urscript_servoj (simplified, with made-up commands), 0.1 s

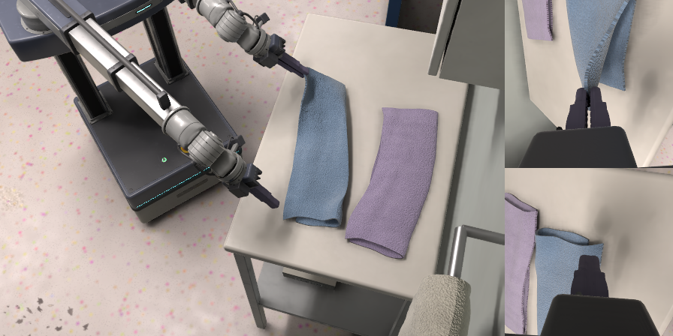R joints -12 163 168 20 -61 48, 865 69 878, 42 39 -82, -53 -63 -57, 0. L joints 3 21 24 -38 -64 -27, 594 331 906, 42 57 -71, -38 -60 -71, 3. Torso joints 585. Camera 1419 -190 2105, -47 19 -86, 51 86 -9
right: servoj([-0.2012, 0.163, 0.168, 0.3496, -1.0636, 0.8331])
right: rq_move(255)
left: servoj([0.0545, 0.021, 0.024, -0.6616, -1.1084, -0.4788])
left: rq_move(246)
set_torso([0.585])

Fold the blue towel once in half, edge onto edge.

right: servoj([-0.2032, 0.163, 0.168, 0.3449, -1.0669, 0.8362])
left: servoj([0.0554, 0.021, 0.024, -0.6600, -1.1084, -0.4801])
left: rq_move(255)
